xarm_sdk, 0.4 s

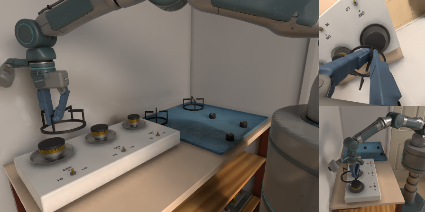R 581 521 176, 0 0 -100, 54 84 0, 5. Base. Camera -96 563 387, 81 -51 -28, -54 -84 -3
arm.set_servo_cartesian([580.9, 521.4, 175.5, -179.8, 0.0, 147.4])
arm.set_gripper_position(50)
base.move(0.0, 0.0, 0.0)

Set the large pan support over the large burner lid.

arm.set_servo_cartesian([583.9, 529.8, 177.2, -180.4, 0.2, 147.5])
arm.set_gripper_position(23)
base.move(0.1, 0.1, 0.0)
